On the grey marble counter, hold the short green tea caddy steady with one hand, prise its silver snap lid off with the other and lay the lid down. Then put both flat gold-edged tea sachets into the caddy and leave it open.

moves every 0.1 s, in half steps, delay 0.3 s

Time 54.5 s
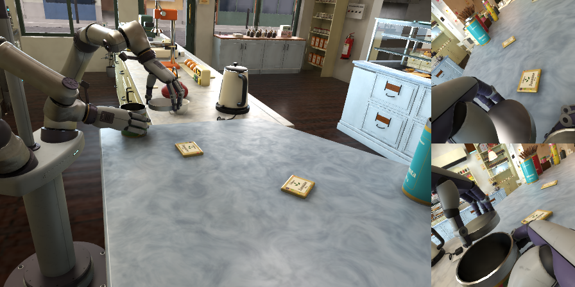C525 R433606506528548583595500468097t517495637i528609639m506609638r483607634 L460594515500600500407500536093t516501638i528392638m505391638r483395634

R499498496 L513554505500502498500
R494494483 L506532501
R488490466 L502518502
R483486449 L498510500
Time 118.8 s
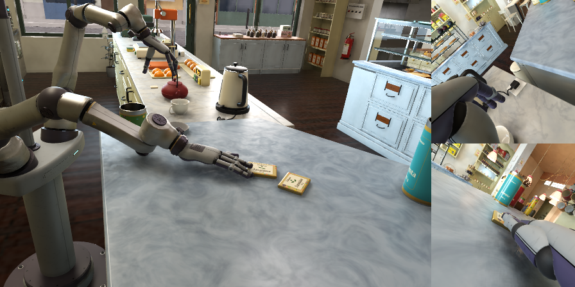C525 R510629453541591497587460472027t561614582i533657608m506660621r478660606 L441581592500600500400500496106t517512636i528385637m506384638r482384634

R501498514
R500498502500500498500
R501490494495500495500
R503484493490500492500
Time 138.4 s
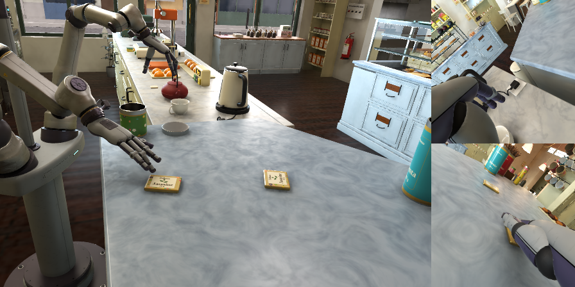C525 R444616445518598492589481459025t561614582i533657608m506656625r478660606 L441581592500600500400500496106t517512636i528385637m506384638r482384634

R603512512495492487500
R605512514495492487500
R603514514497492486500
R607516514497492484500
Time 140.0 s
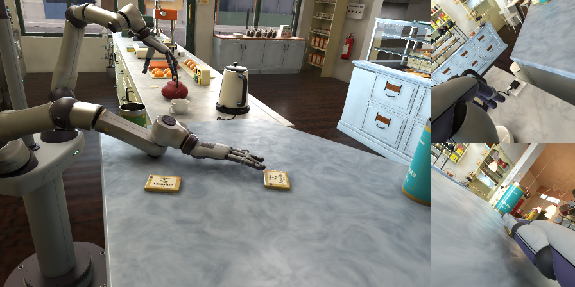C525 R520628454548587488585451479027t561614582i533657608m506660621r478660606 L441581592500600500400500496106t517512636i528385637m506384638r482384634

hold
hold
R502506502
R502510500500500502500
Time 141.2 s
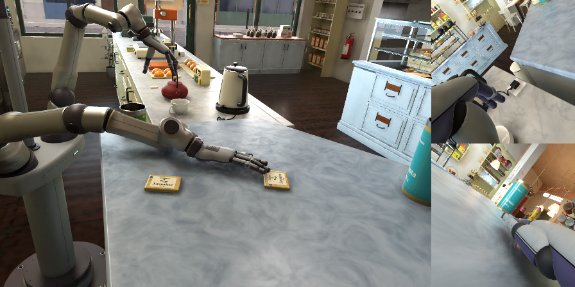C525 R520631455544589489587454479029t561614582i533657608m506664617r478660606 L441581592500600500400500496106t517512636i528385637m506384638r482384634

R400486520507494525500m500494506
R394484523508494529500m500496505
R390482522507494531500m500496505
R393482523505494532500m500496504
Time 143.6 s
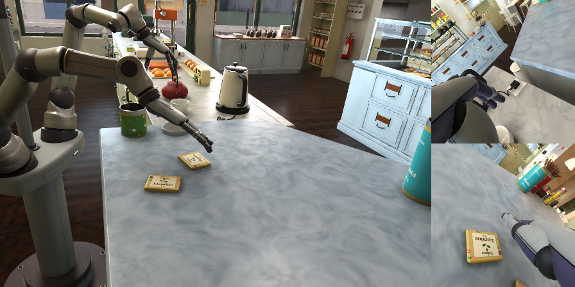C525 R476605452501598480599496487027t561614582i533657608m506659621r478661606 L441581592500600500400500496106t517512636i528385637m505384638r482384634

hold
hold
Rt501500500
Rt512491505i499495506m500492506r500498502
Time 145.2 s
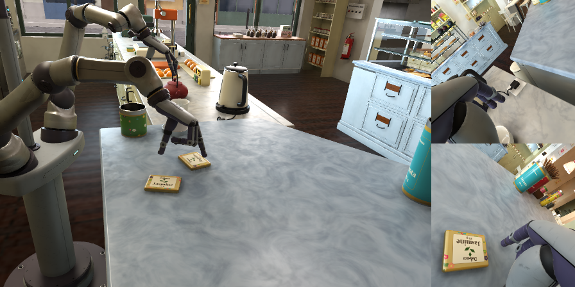C525 R482604448501597474599496489065t517492637i528611638m505537599r489531589 L441581592500600500400500496106t517512636i528385637m505384638r482384634

R505502540489468496500t500503500m500500499r500499500
R505502540489466496500t500509501i499492501m500499496r500499496
R505502544487464497500t500501500i500501500m500500499r500501500
R505500542487464495500t500505500i500495500m500499499r500500499
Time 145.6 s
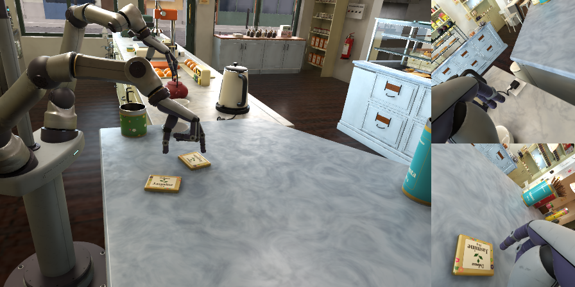C525 R483604453508595469600494505056t517498637i527605639m505536599r489531588 L441581592500600500400500496106t517512636i528385637m505384638r482384634

R505502540489466496500t500496499i500503499m500501502r500501502
R504500536489470496500r500500501
R504500528493476497500
R502500518496484499500
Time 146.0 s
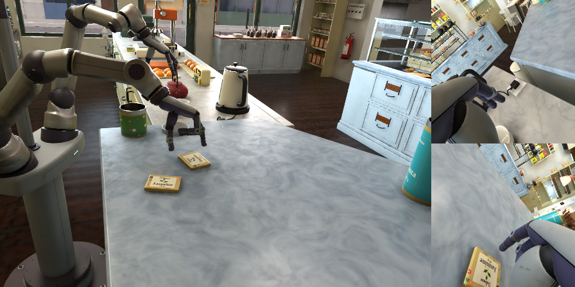C525 R485604462520591463594493532049t517503637i527601639m505536597r489531587 L441581592500600500400500496106t517512636i528385637m506384638r482384634

hold
hold
hold
R500500500
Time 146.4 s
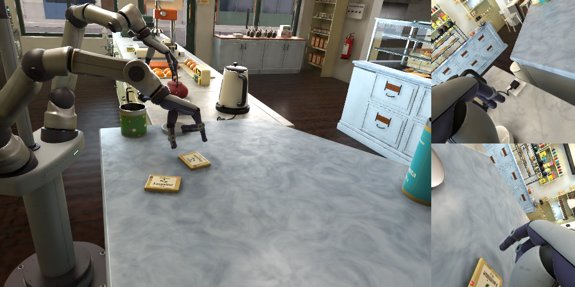C525 R486604467527588461588494547054t517499637i527604638m506537598r489531588 L441581592500600500400500496106t517512636i528385637m506384638r482384634

R500502500
R500510498
R499522496
R499532496
R499538496
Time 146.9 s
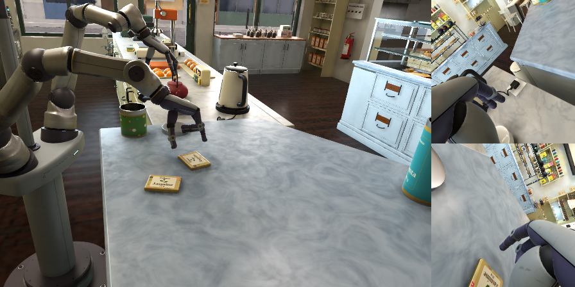C525 R486605467527588462588494547055t517499637i527604638m506537598r489531588 L441581592500600500400500496106t517512636i528385637m505384638r482384634

R499536496
R499530496
R500520498
R500512500
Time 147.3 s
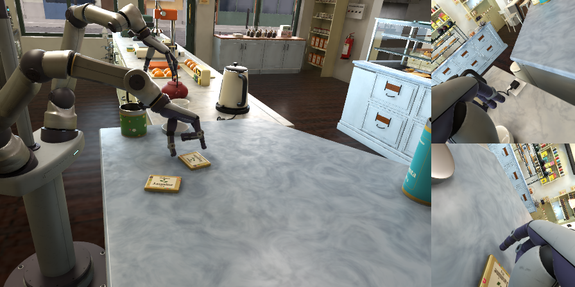C525 R485612467527588462588494547055t517499637i527604638m506537598r489531588 L441581592500600500400500496106t517512636i528385637m506384638r482384634

R500510502
hold
hold
Rt503500501
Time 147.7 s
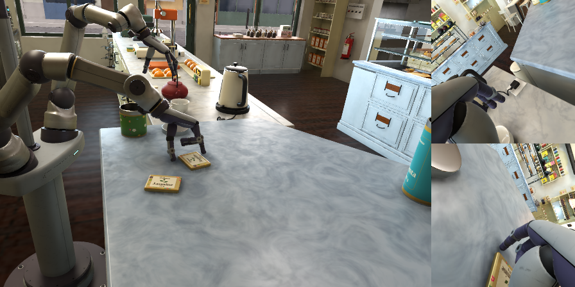C525 R485615466527588461588494546055t515498636i527604638m506537598r489531588 L441581592500600500400500496106t517512636i528385637m506384638r482384634

R502506498t503505501i500498500
Rt503506501i500495500
R502504498t502505500
Rt502505500i500495500
Rt502505500i500495500
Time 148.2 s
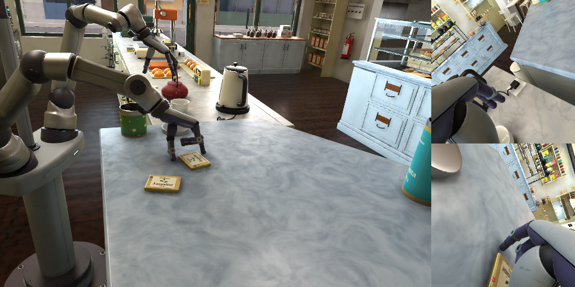C525 R485615466526588461588494546054t514499637i527603638m506537598r489531588 L441581592500600500400500496106t517512636i528385637m506384638r482384634

Rt502506500i500495500
Rt502507501i499495500
Rt502507501i499495500
Rt502507501i499495500
Rt502505500i499495500
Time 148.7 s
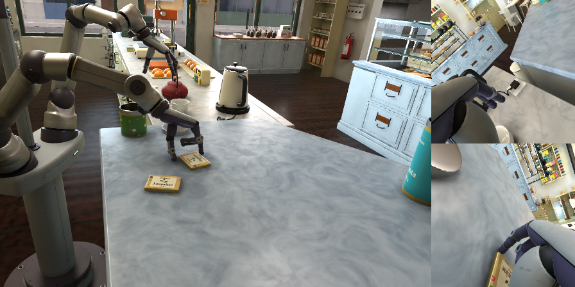C525 R485615466526588461588494547047t514502636i527596638m506537598r489531588 L441581592500600500400500496106t517512636i528385637m506384638r482384634

Ri500495500
Rt503504500i500495500
Rt503505500
R500504500t503503501i500498500
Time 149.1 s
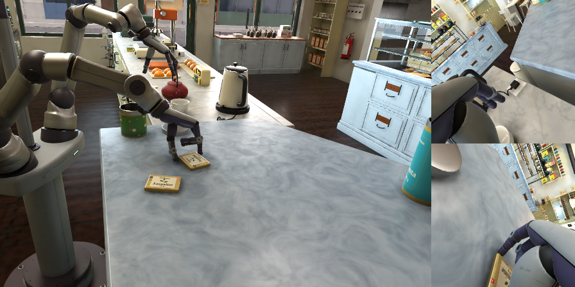C525 R485615466527588462588494547041t514506636i526591638m506537598r489531588 L441581592500600500400500496106t517512636i528385637m506384638r482384634

R500500500t503505501i500497500m500498497r500499497
R502488500m500498495r500498495
R503470497i500496500m500498495
R505446493500506498500t500504500m500498495r500499495
R504430489500514500500m500498495r500500496
R498422490502524500500t499503500r500500496
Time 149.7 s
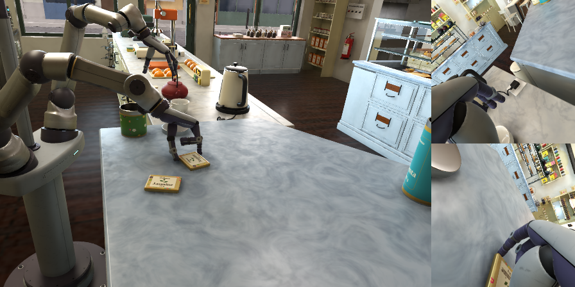C525 R485614466527588462588494547038t516508637i526590638m505535596r489530585 L441581592500600500400500496106t517512636i528385637m506384638r482384634

R489420496502532500500
R468426515504534501500
R451434537509534502500
R436442553513534501500
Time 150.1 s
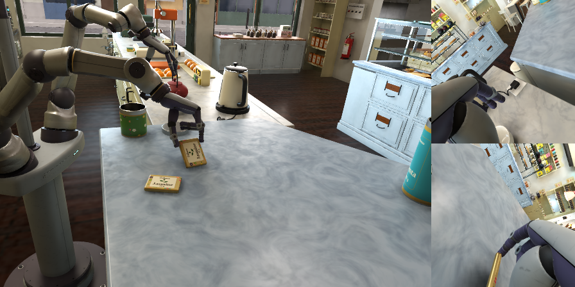C525 R486600464523589460592493537036t516508637i526589638m506533590r489529580 L441581592500600500400500496106t517512636i528385637m505384638r482384634

R427448561513534501500
R424448566515534503500t499503500m500500499
R424448566515534503500
R424450566515534503500t499504500
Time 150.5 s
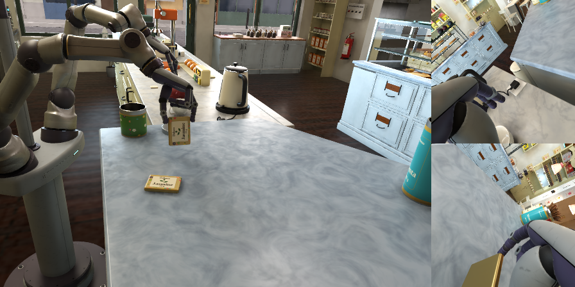C525 R476586471512591461599492512035t515508637i526588638m505533589r489529579 L441581592500600500400500496106t517512636i528385637m506384638r482384634

R422452566513534503500i500497500
R423462568511532504500
R421472570509532502500i500496500
R423486570507530503500
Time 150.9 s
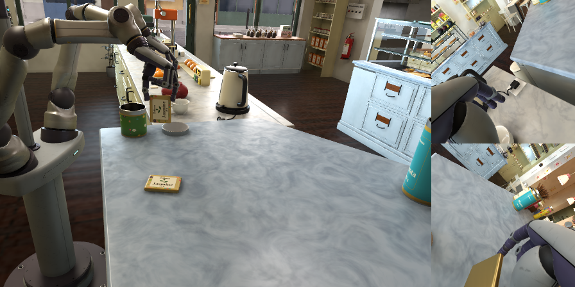C525 R459574485503595469599493486034t514509637i526588638m506533589r489529579 L441581592500600500400500496106t517512636i528385637m506384638r482384634

R426496565503528503500t501503499
R442502552500520502500t501504499
R463502535500512502500
R481502516501508504500t500505500i500495499
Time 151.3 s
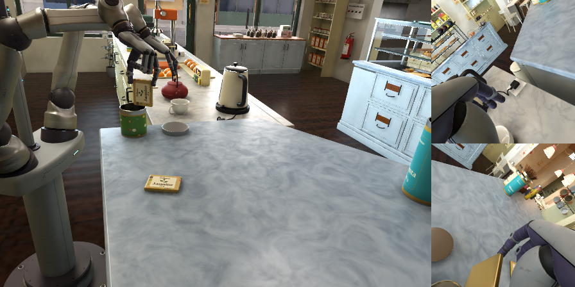C525 R442568501496597476593494463033t514510637i526587639m505533588r489529579 L441581592500600500400500496106t517512636i528385637m505384638r482384634

R495502507
hold
hold
R501506496502500498500
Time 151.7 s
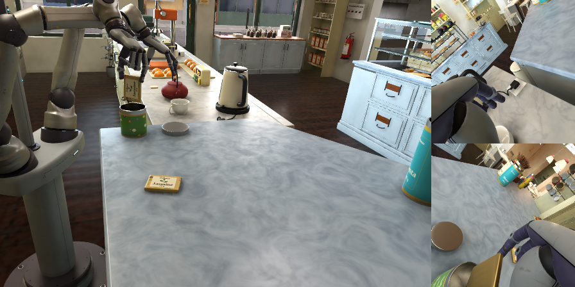C525 R433568509493597477588495452031t514511636i526586639m505533588r489529579 L441581592500600500400500496106t517512636i528385637m505384638r482384634

R500512492
R502522489503502495500
R502532491503504495500
R501542496
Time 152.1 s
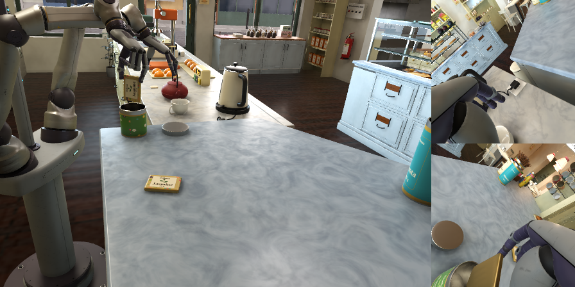C525 R433569509493597478588495452031t514512636i526585638m505533588r489529579 L441581592500600500400500496106t517512636i528385637m506384638r482384634

R503550503498500500500
R504554509496500501500
R505556511496500501500
R504548507496500501500
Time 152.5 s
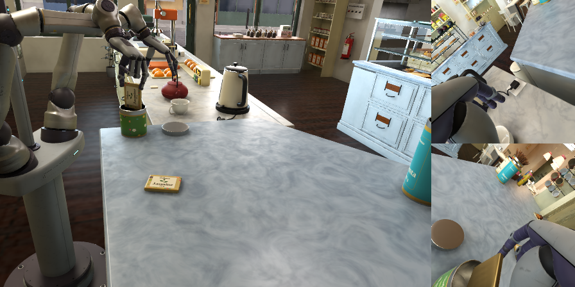C525 R433575507495598479587494450030t514512637i526585638m505533588r489529579 L441581592500600500400500496106t517512636i528385637m505384638r482384634

R503536505
R501524504
R500514502
R500508500500500502500
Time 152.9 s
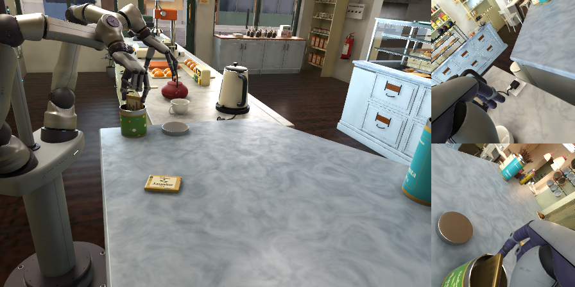C525 R434587509494597476587493451030t514512637i526585638m506533588r489529579 L441581592500600500400500496106t517512636i528385637m505384638r482384634

Rt502505500
hold
hold
Rt501503500i500497500
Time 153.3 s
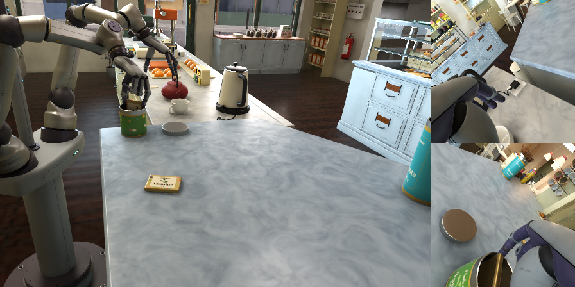C525 R434590509493597476587494451032t513511636i526586638m506533588r489529579 L441581592500600500400500496106t517512636i528385637m505384638r482384634

Rt499500500i500499500
Rt500499500i500501500
Rt500498500
R500502498t500498500i500502500
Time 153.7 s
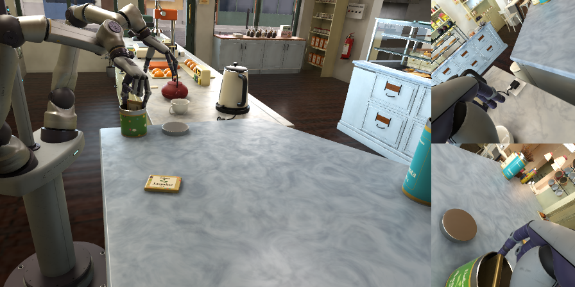C525 R434590509494597476587493451032t513510636i526587638m505533588r489529579 L441581592500600500400500496106t517512636i528385637m505384638r482384634

Rt500497500i500503500
Rt502491500i501511500m500501504r500500504
Rt504485500i502515500m500502507r500501506
Rt505484499m500503508r500501507
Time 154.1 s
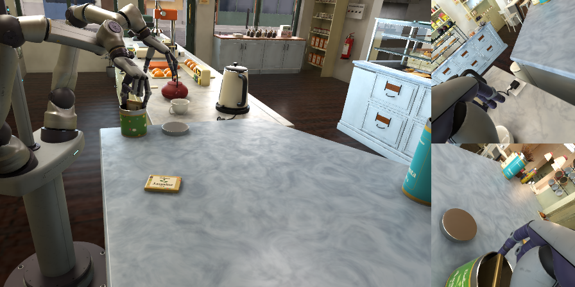C525 R434590509494597476587494451036t512508636i526588638m506533588r489529579 L441581592500600500400500496106t517512636i528385637m505384638r482384634

Rt505488499m500502506r500501505
Rt504494499r500501503
Rt503498500r500501502
Rt502501500
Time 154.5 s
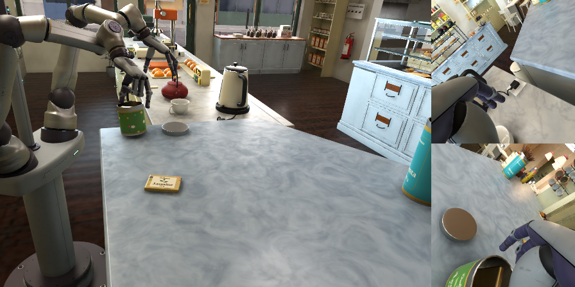C525 R434590509493597476587494451059t515493636i527603638m505535596r489530585 L441581592500600500400500496106t517512636i528385637m505384638r482384634

Rt502502501m500501501
Rt501504501
Rt501504501
R500500500t500505501
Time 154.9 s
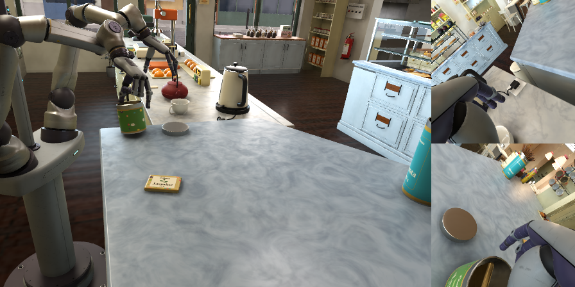C525 R434590509493597476587494451063t518490636i527604638m505536598r489531588 L441581592500600500400500496106t517512636i528385637m506384638r482384634

R500498500t500504501
R500490500t500504501
R502476500t500503501
R504466489500504498500t499502500
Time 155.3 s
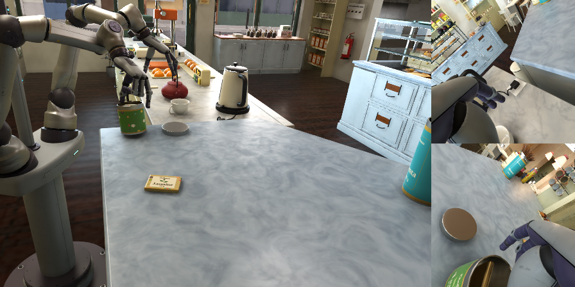C525 R434590509493597476587494451059t518494637i527604638m505537599r489531588 L441581592500600500400500496106t517512636i528385637m506384638r482384634

R508462472501512496500
R516470450505520493500
R522484430506528490500
R525494417508534488500
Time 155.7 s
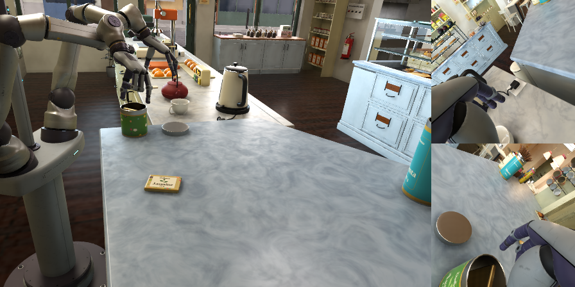C525 R434585507493597476585493448056t517498637i527604638m505537599r489531588 L441581592500600500400500496106t517512636i528385637m506384638r482384634

R526500412508534488500
R528504412506534490500
R528508412506536490500
R526514412508536488500
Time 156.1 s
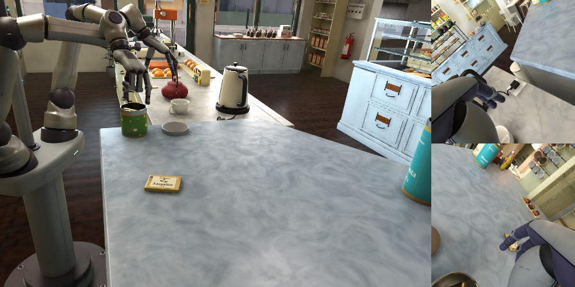C525 R439581492496598483572491431056t517498637i527604638m506537599r489531588 L441581592500600500400500496106t517512636i528385637m505384638r482384634

R526518412508534488500
R528522412506534489500
R526526412506536489500
R524532415508536488500
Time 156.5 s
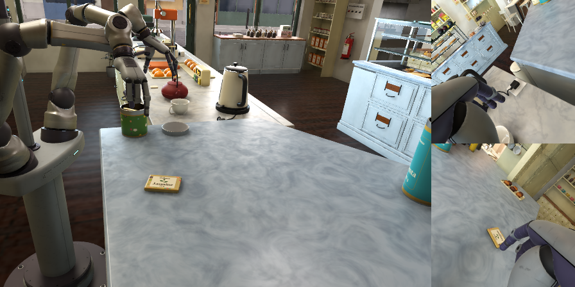C525 R445584473500599490550491414056t517498637i527604638m505537599r489531588 L441581592500600500400500496106t517512636i528385637m505384638r482384634

R526536414508534488500
R526540412506534489500
R526544412506534489500
R526546414506534489500
